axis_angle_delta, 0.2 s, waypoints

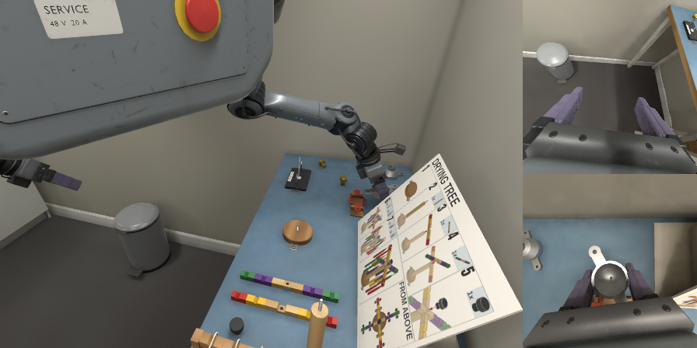R -70 -662 71, -35 -31 -88, -67 74 0, 57. L 508 84 180, 13 -62 -77, -94 -33 11, 94. Camera -340 95 587, 64 -56 -53, -67 -74 -3

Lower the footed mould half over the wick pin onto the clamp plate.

right position: 3.8 0.7 1.4; rotation: 0.00 -0.01 1.00 7.5; gripper: 4.7
left position: 0.0 0.0 0.0
